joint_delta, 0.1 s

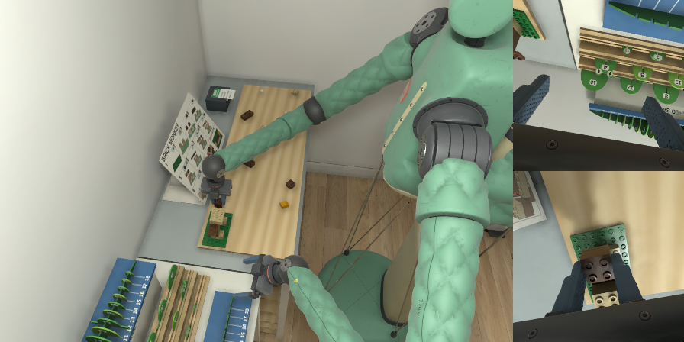R joints 36 12 -58 85 36 -95 -41, 717 73 879, 0 0 -100, -100 -9 0, 31. L joints -3 71 -45 128 -13 -50 85, 533 393 951, 77 0 -64, 0 100 0, 110. Torso joints 945. Base. Camera 358 891 2112, 16 -62 -77, -97 -23 -1

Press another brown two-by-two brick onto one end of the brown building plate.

R501499498501498495502511 L500501500501501500500500 B500500500
